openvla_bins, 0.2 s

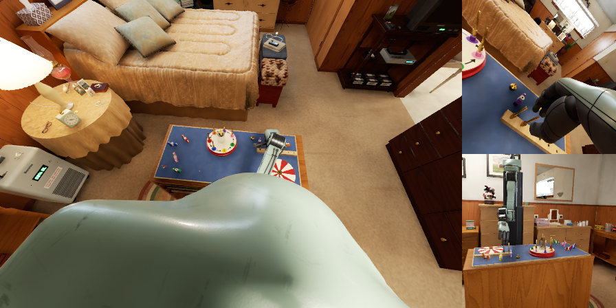R 234 -61 976, 12 45 88, 12 -89 44, 22, tips 19 35 149, 31 77 150, 8 77 150, -13 48 80. Base. Head 21 62. Camera 1696, 0 -48 -88

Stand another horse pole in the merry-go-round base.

128 139 148 128 128 128 49 128 128 128 128 128 128 128 128 128 128 128 128 128 128 128 128 128
